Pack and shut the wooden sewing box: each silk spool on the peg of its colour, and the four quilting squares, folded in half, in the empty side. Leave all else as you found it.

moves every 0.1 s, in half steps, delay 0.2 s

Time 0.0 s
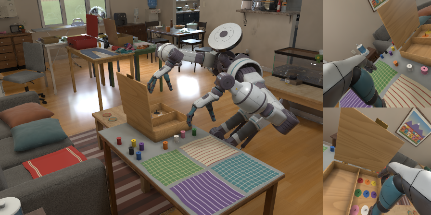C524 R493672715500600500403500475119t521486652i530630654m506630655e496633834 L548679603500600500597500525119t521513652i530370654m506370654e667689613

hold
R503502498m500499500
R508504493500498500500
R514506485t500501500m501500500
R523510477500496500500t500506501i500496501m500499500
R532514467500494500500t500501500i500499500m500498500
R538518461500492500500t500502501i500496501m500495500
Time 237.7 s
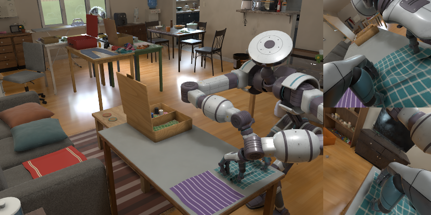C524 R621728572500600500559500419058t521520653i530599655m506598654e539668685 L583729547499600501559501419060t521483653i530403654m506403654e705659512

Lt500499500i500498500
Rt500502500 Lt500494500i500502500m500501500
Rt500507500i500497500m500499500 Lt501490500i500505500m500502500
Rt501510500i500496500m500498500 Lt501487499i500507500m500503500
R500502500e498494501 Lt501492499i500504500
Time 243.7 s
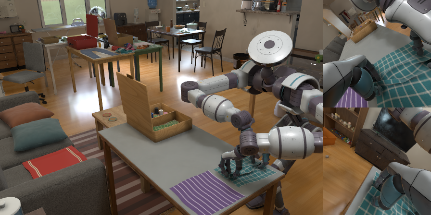C524 R621728572500600500559500419029t521532654i530581655m506581655e539667685 L582729548506600493559491420019t521461653i530423654m506421654e700659512

Rm500495499 Lt501490497i499505499m500503499
R502502496t501507498i500495498m500496499 L497504502t502484496i500509498m500505499
Rt500505499i500496499m500497500 Lt502485496i500510497m500505499
Ri500495499m500497500 L497502502t501490497m500504499
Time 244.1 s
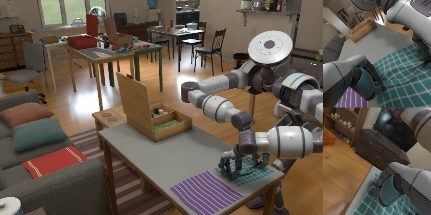C524 R621729571500600500559500419002t523551649i530571652m506576653e540668684 L582729548506599492559490420015t522458652i530424654m506422654e700659512

R501500497t500505499 Lt500494498i500506498m500503499
R502500496t500506498i500493498m500497499 L498500504t500493498m500503499
Rt500507498 Li500507498
Rm500498500 L498502504m500502500
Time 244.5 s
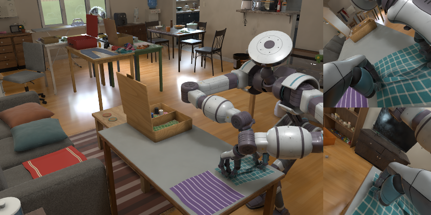C524 R621729571500600500559499419000t523551650i530570653m506572652e540668684 L581729549506599492559490420000t523448650i530429653m506427652e699659512

R502502499t501508498i499493498 Lt501493498i499508498m500502500
Ri499492498m500498500 Lt501492497
Li499508498m500502500
R499502498t501509497i500491498m500498500 L499502498t501491497m500502500
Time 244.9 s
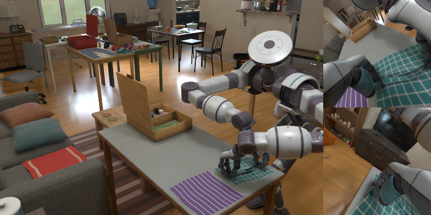C524 R622729570500600500559499419000t523551650i530570653m506570652e540668683 L581729549506599492559490420000t522448650i530430653m506429652e699659512

Rt501510497i500491497m500498500 Lt501490497i500508497
Li500509497m500502499
Rt501511496i500491496m500498499 Lm500502499
Rt501511496 Lt501489496
hold
Ri499490497 Lm500502499
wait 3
Rt501512496m500499500
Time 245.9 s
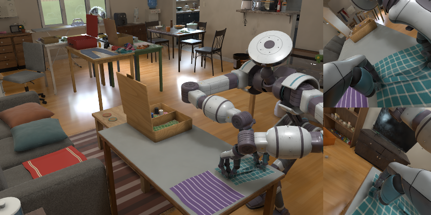C524 R622728570501600500559499419000t522551651i530569654m506567652e540668683 L581729549506599492559490420000t522448651i530430654m506431652e699659512

hold
R500502500 L500500500
R500500500i500490496m500498500 L500498500
R500494500 L500494500
R500488500i500489496 L500488500
R500484500t501512496 L500484500
R500482500 L500482500
R497480499t501512496i499489496 L500480500
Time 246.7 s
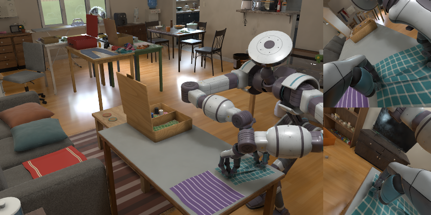C524 R622727570500600500559500419000t522551651i530569654m506565652e540667683 L581727549506599492559490420000t522448651i530430654m506431652e699658512

R497480499m500499500 L500478500
R498474501t501512496i499488496 L501474497
R499468503e498476501 L502468496503500501500
R496462505t501513495m500498499e498470504 L504464495504500502500
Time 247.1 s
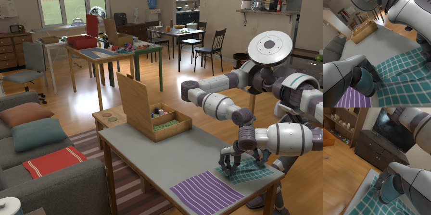C524 R622722570500600500559499419000t522552651i530569654m506565652e540665684 L581723549506599492559490420000t522448651i530430654m506431652e699657512

R496460505i499488495 L504460495505500504500
R497458506 L504460495505500504500
R497458506 L505458492504500502500
R494458506 L505460492505500501500e507488500
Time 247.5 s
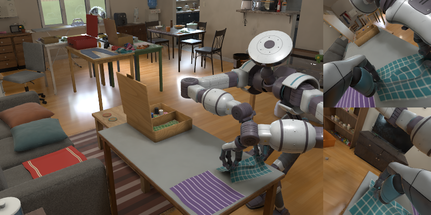C524 R621715571500600500559499419000t522551652i530569654m506565652e539661684 L581716549504600494559493419000t522448651i530430654m506431652e701656512

R492458507 L504458495506500503500e510486501
R490460511 L500460500506500503500
R488460514 L496462505505500504500
R474468527e491480531 L481470518
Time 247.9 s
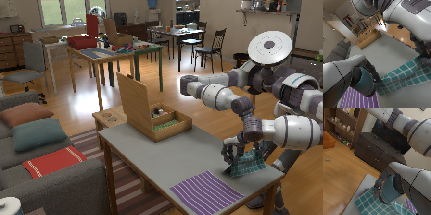C524 R620705573500600499559499419000t522552651i530569654m506565652e538655687 L582706548501600499559498419000t522448651i530430654m506431652e704654512

R461474540 L467474534503500501500
R449484551 L452484549
R443494557 L445494556500500500500
R441498558e482504576 L441498558e437490503
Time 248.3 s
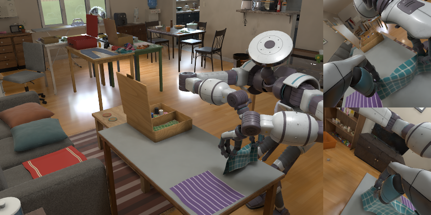C524 R614700579500600499559499419000t522552651i530569654m506565652e536653693 L578701552500600500559500419000t522448651i530430654m506431652e701653512

R442500560503500501500 L441500558e432488503
R444498559 L444498559e433490505
R444500559 L444498559e434492506
R441500558 L444500559e435494508
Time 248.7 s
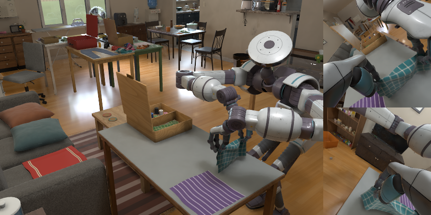C524 R602700591500600500559500419000t522552651i530569654m506565652e532654708 L566701564501600500559500419000t522448651i530430654m506431652e687651512

R441500558 L442500560e430496511
R444498559 L442500560e431496513
R444498559 L441498558e430494516
R441498558 L443498557e430490518
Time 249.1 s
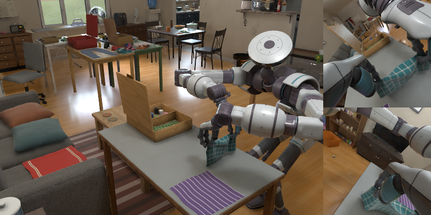C524 R591700603500600500559500419000t522552651i530569654m506565652e531656724 L554701576501600500559500419000t522448651i530430654m506431652e673650514

R441500558 L444500559e435488520
R441500558 L444498559
R443496557 L442494560
R444504559 L445502560
